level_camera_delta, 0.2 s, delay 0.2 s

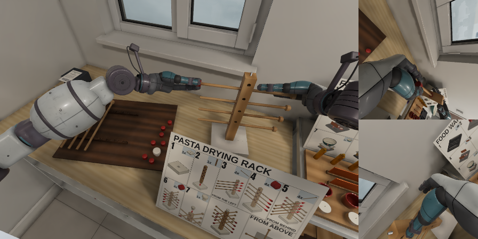R 313 370 474, -66 38 65, 74 46 49, 119, tips 21 -14 152, 30 130 153, 6 130 154. L 56 372 510, 98 -5 -17, -16 -70 -69, 13, tips 21 -42 153, 33 -75 155, 9 -75 154. Base. Head 17 48. Camera 685, 0 74 67, 100 0 0

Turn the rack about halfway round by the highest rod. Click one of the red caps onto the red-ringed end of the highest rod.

R500500500t500500500i500500500m500499501 L501501497500499499487t502490497i499506498m500504498 B500500500
